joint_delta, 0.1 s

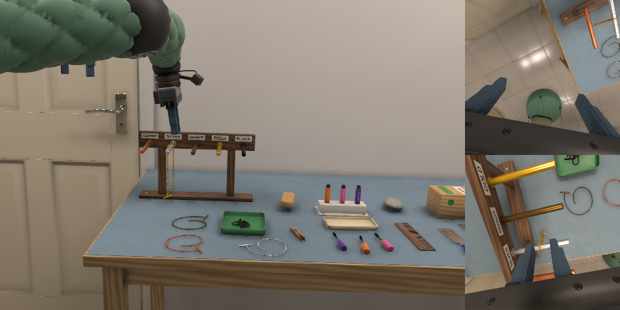R joints 99 9 -106 58 -83 81 -81, 1013 21 232, 11 -9 -99, -78 -62 -3, 24. L joints 103 42 -90 93 99 -98 52, 834 218 386, 0 0 -100, 0 -100 0, 110. Torso joints 683. Camera 113 -917 469, 76 61 -23, 63 -77 3

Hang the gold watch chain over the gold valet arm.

R498482503485500503503500 L500499500500500500501500
